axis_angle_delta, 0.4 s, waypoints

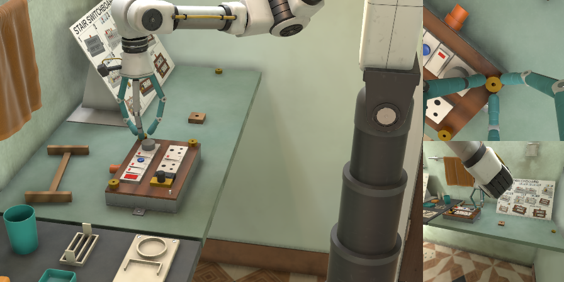R 535 -188 64, -4 8 -100, 19 -98 -9, 23, tips 0 -18 199, 16 8 199, -16 9 199. Base. Camera 88 1057 779, 19 -85 -49, -98 -21 -1

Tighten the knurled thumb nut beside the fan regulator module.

position: 0.0 -0.1 0.1; rotation: 0.05 -0.08 1.00 52.5; gripper: 2.8; thumb: 0.0 -0.3 0.1; index: 0.2 0.2 0.0; middle: -0.2 0.1 0.0
base: 0.0 0.0 0.0
